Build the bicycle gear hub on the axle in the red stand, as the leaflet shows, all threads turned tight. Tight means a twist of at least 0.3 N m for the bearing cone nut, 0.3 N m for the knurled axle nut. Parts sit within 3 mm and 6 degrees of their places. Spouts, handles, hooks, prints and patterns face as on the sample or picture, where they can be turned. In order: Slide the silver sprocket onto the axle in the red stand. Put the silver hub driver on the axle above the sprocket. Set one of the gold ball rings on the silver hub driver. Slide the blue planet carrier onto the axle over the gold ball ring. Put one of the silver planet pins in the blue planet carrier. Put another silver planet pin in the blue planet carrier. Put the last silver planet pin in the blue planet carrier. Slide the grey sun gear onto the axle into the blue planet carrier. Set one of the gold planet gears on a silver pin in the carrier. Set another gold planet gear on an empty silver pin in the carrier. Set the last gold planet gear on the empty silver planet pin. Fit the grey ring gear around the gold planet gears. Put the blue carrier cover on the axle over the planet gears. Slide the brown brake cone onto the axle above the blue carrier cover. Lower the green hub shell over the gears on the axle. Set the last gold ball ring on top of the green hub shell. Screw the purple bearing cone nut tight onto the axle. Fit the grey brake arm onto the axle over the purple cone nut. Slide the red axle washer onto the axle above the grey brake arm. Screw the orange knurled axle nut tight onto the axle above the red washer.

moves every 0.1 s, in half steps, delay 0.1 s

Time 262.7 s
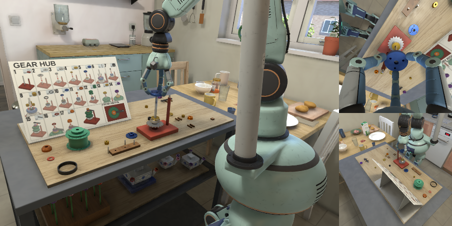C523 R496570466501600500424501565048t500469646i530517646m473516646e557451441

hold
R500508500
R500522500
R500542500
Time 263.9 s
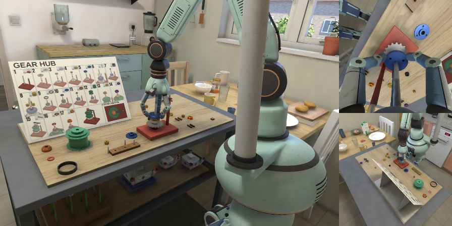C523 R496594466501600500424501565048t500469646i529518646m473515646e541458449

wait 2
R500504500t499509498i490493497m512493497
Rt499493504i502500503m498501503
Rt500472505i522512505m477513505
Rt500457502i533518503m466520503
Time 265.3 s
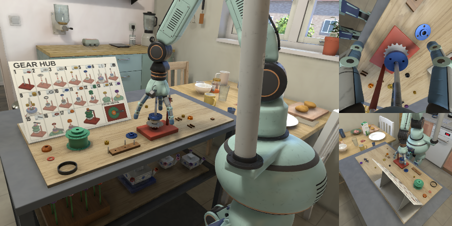C523 R496595466501600500424501565142t500417647i571541647m430541647e540459449

R500488500t500512500i491495500m509495500
R500480500t500507499i492495499m508495499
R500472500t500506499i491495499m509495499
R500464500t500505500i491495500m509495500
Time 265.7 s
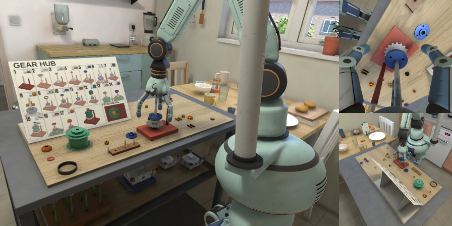C523 R496592466501600500424501565120t500432647i559534647m441534647e542458448

R500456500t500506500i490494500m510494500
R501450498t500507500i489494500m511494500
R500446500t500508500i490494500m510494500
R500446500t500508500i490494499m510494498
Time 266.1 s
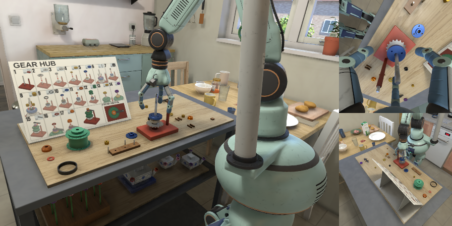C523 R496583466500600500424501565097t500439647i547527647m453527647e549454445

R500448500t500508500i490494494m510494494
R500452500t500508500i490494491m510494490
R497460500t500508500i489493487m511494488
R496470499t500512495i490494491m510494492
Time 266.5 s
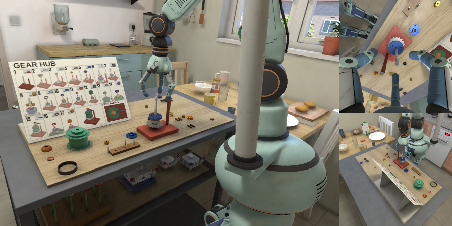C523 R496572466500600500424500565070t500449647i534520642m466520641e557451441

R489482494t500512491i490495494m510494495
R482492488500502500500t500512489i491495498m509495498
R474504481t500512490i490494499m510494499
R471514476500502500500t500509494i496497500m505497500
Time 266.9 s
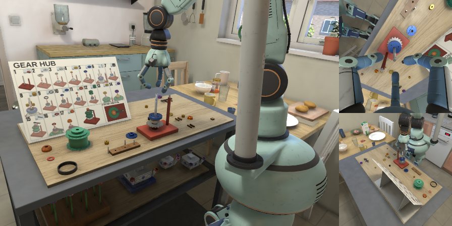C523 R494567465501600500425500566043t500464639i523513633m478513633e558450440

R469522472500504500500t500507497i496498500m505497500
R468530469t500505499i497499500
R471534466499504502500t500505500
R472536464499504502500t500505500
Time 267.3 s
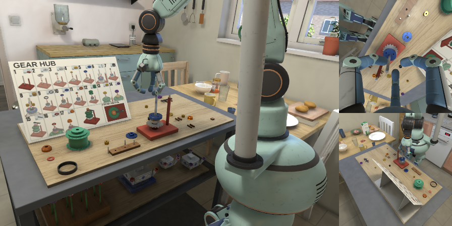C523 R487572459501600500426501567026t500474633i517510633m484509633e551452441

R475538464500504500500t500506500
R477540465500504500500t500505500
R479540465499504502500t500501499i498499499m502499499
R482540465499504502500t500502498i495497497m505497497
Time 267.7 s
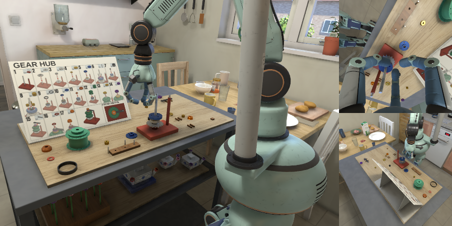C523 R482580451501600500428501570020t500480633i515509632m485508633e543456441

R484540466500504500500t500501499i498499499m502499499
R484544466500504500500t500504499i496497498m504498498
R481544466499504502500t500501502i503501502m497502502
R480542468499504502500
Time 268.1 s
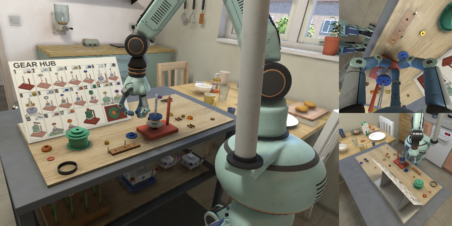C523 R478589444501600500431501572014t500482631i512507631m488507631e534460440

R479538472500504500500t500499501
R478534480500504500500
R477528487
R479520491499502502500
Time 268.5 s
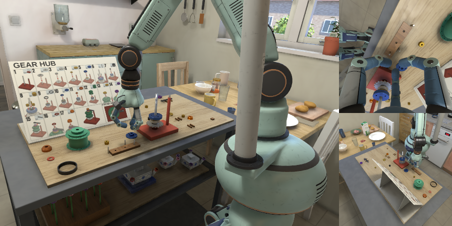C523 R473598438501600500433501574018t500483633i515508632m486508633e525465439

R485514493
R490508497
R494504498
hold
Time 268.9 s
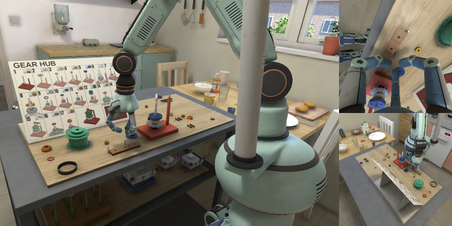C523 R470601436501600500434501575018t500482632i515508632m485508633e521468438

hold
hold
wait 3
R503512503
R506524505
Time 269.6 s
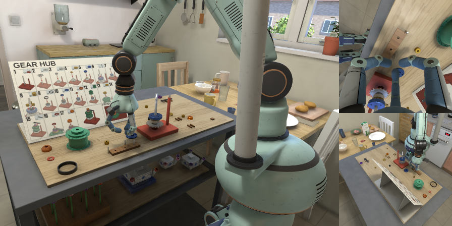C523 R469601436500600500434501575018t500482632i515508632m485508633e521468438

R505536504
R504542501502500501500
R503536500
R500526500
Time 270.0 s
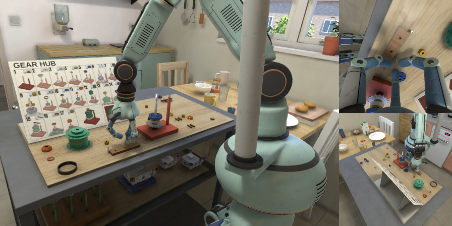C523 R471608437500600500434500575018t500482632i515508632m485508633e517472439

hold
R500504500
hold
Rt500505500i496498500m505497500
hold
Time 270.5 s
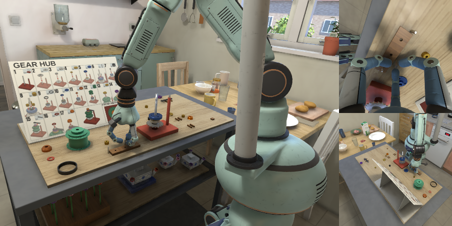C523 R471612437500600500434500575018t500482632i515508632m485508633e515474439

Rt500505500i496498500
Rt500504500i496498500m505497499
Rt500504500i496498500m505497500
Rt500504500i496498500
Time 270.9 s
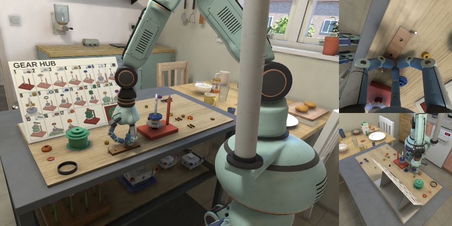C523 R471612437500600500434500575007t500488632i511506633m490506633e515474439

Rt500504500i495497500m504497500
Rt500501499i497498498m503498498
Rt500504496i493496493m508496493
Rt500508493i488493489m512493489
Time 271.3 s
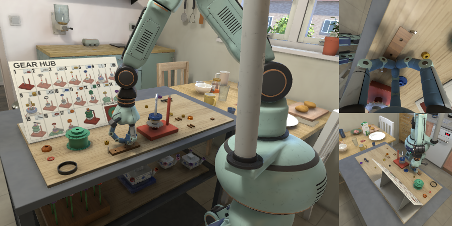C523 R471612437500600500434500575001t500491633i508505634m493504634e515473439

Rt500509493i488493489m512493489
Rt500509494i487493490m513493490
hold
hold
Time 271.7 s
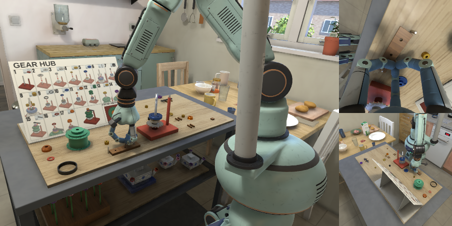C523 R471612437500600500434500575000t500492631i507504632m494503632e515474439

R500488500
R500472503
R511456514500502500500
R523446529
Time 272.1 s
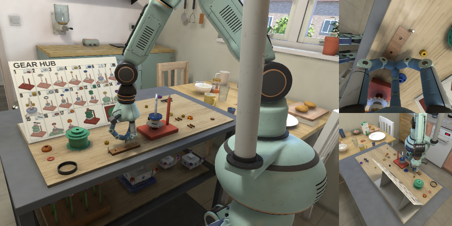C523 R471608437500600500434500575000t500492632i507504632m494503632e517472439

R532440552500502500500
R539434570
R535430575500502500500
R530426574501504498500
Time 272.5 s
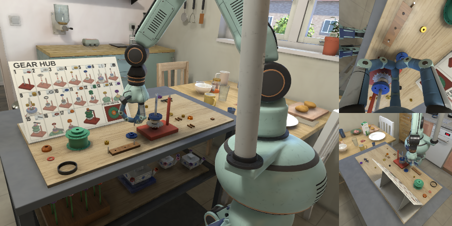C523 R478594449499600500435499576000t500492632i507504632m494503632e529463443

R529422565
R533418555501502498500
R538418542
R543428527501502498500
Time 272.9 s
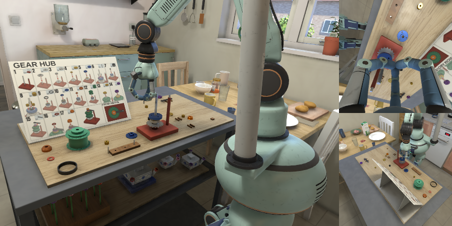C523 R485576463499600500436499577000t500492632i507504632m494503632e545455444

R536448513
R522472505498502499500
R512488502
Ri488492489m513495489
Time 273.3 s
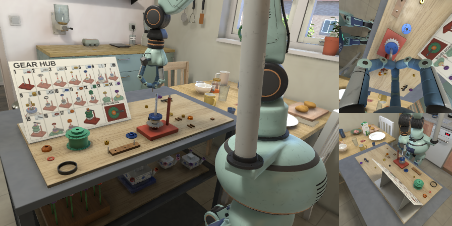C523 R492567466499600500437500578000t500492632i507504632m494503632e556451441

R500500500501500498500
hold
hold
R498512499
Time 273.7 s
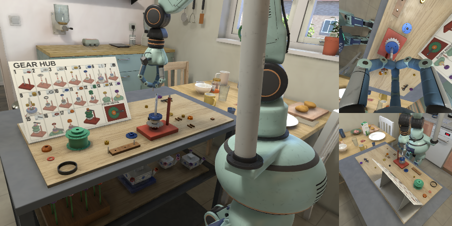C523 R492566466500600500437500578000t500492632i508504632m494503632e557451441

R498526499
R500548500
R499566502
R499576502
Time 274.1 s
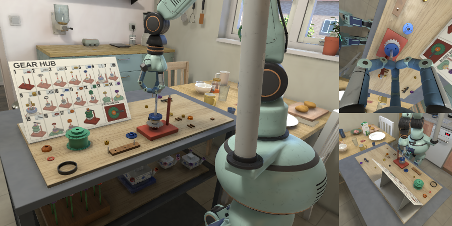C523 R492574466500600500437500578000t500492632i508504632m494503632e553452442

R500574500
R500556500
R500534500
R500516500
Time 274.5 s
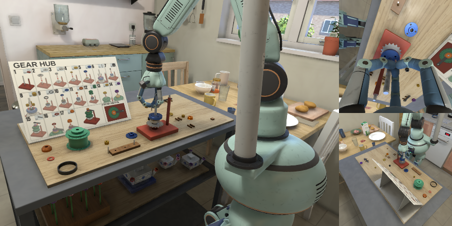C523 R492588466501600500437500578000t500492632i508504632m494503632e543456446

hold
hold
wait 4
R500504500
R500506500499500502500
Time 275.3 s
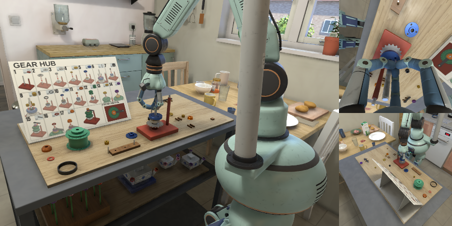C523 R492589466500600500437500578000t500492632i508504632m494503632e542457447

R500510500
R500510500
R500512500
R500512500
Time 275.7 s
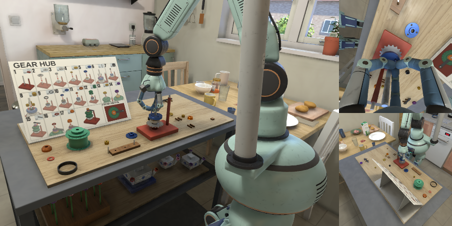C523 R492591466500600500437500578000t500492632i508504632m494503632e541458448

R500508500
hold
hold
R500506500t500513490i482488482m519492482
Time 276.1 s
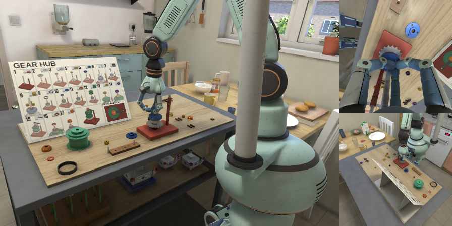C523 R492592466500600500437500578000t500492632i508504632m494503632e540459448

R500512500t500518486i477485475m524489474
R500516500i477485474
R501518498
R501520498
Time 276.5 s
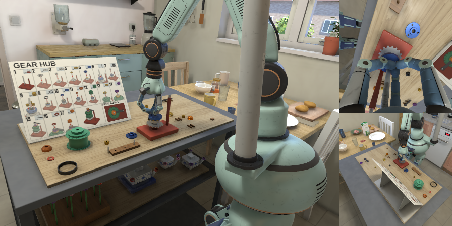C523 R491594466499600500437500578000t500492631i508504632m495503632e539459449

R501520498t500518485i475486474m523486474
hold
hold
hold
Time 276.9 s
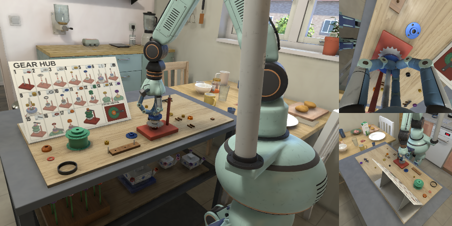C523 R491595466499600500437500578000t500492631i508505632m495504631e538460449

R500518500
R500520500
hold
hold
R501510498
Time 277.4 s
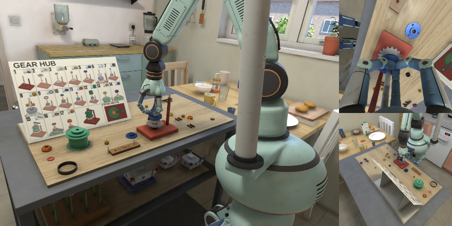C523 R491595466499600500437500578000t500492631i508505632m495504631e538460449

R501502498
R500502500
R500502500
hold
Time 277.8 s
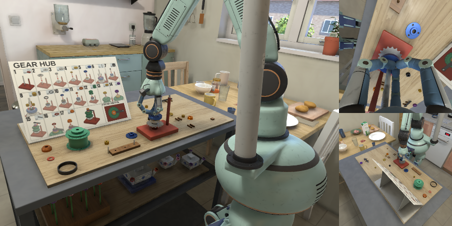C523 R492594466499600500437500578000t500492631i508505632m495504632e538459449

hold
Rt500510493i486492488m513492488
Rt500500499i499500500m501500500
Rt500498500i502501500m498501500
Rt500496500i504502500m496502500
Rt500493501i505503500m492504500
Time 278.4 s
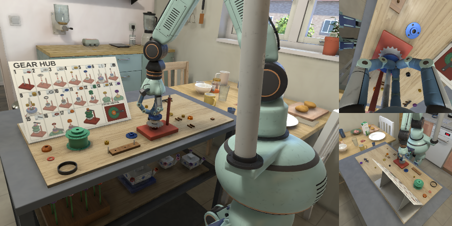C523 R492594466499600500437500578002t500491631i509505632m494504632e538459449

Rt500492501i505503500m492504500
Rt500496501i503502500m495503501
Rm498501501
hold
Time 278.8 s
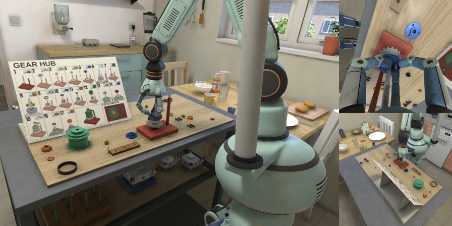C523 R492595466500600500437500578016t500484632i514508632m486508633e538460449

hold
R500488500t500499500i501501500m499501500
R500470500
R503442500
R503420500m499500500
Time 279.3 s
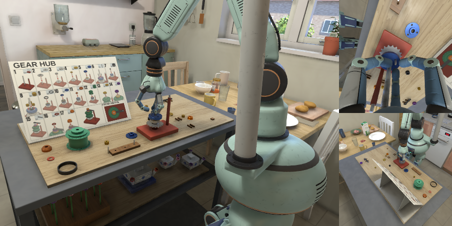C523 R492590466500600500437500578017t500483632i515509632m486509633e540458448

R500412500
R498414499
R490442497
R478480495
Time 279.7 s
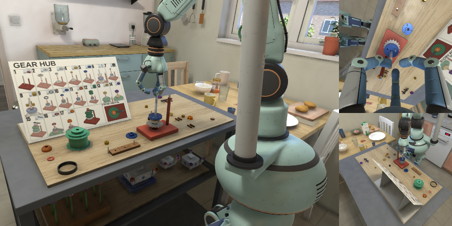C523 R491571465499600500437499578018t500483632i515509632m485509633e553452442

R465522492
R456556487
R452578474
R456586456
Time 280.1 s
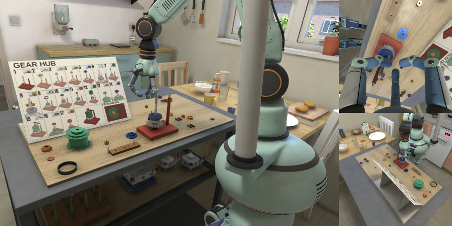C523 R483578463500600500437500578018t500483632i515509632m485509633e547455444

R468582438
R478574425
R490560417
R500544420
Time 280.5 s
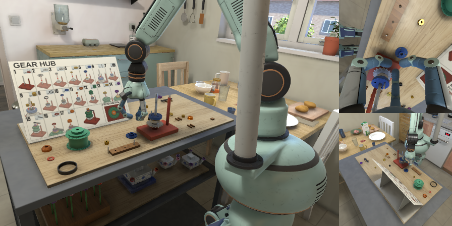C523 R477595449500600500437500578018t500483632i515509632m485509633e531462444

R504530438
R503516464
R503506484
hold
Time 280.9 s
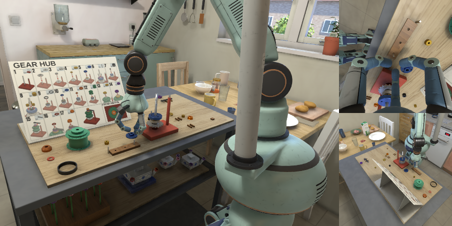C523 R478601438500600500437500578018t500483632i515509632m485509633e526465439

hold
R500500500
hold
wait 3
R503512500
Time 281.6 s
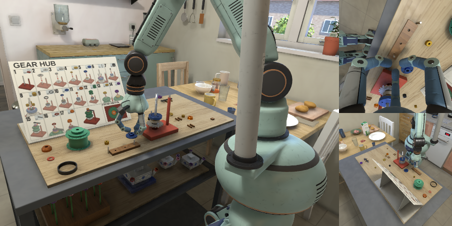C523 R478601437500600500437500578018t500483632i515509632m485509633e526465439

R504526498
R504536498
R504542498
R501536498
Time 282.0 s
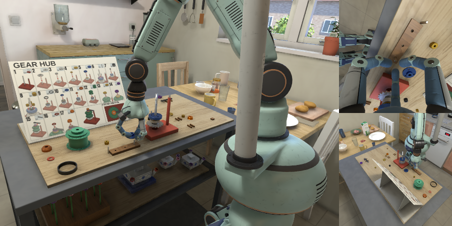C523 R479607437500600500437500578018t500483632i515509632m485509633e522467439

R500528500
hold
R500504500
hold
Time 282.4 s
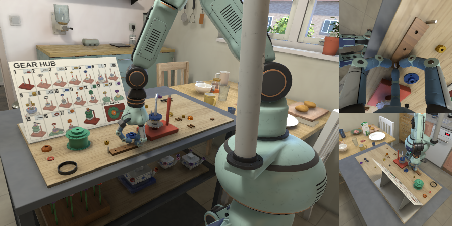C523 R479612437500600500437500578018t500483632i515509632m485509633e518471440

Rt500505500i496497500m505497500
hold
hold
Rt500504500i496498500m505497500
Rt500504500i496498500m505497500
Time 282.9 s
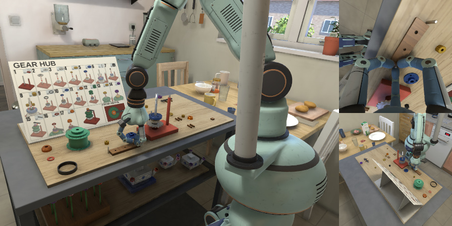C523 R479612437500600500437500578008t500488632i511506632m490506633e518471440

Rt500504500i496498500m505497500
Rt500504500i496497500m505497499
Rt500501499i498499498m503498497
Rt500504496i493496494m507496493
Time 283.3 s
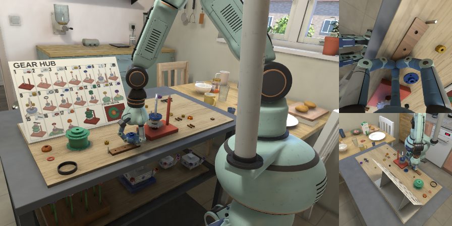C523 R479612437500600500437500578001t500492633i508505634m493504634e518471440

Rt500508493i488493489m512493489
Rt500509493i487493489m512493489
Ri488493490
hold
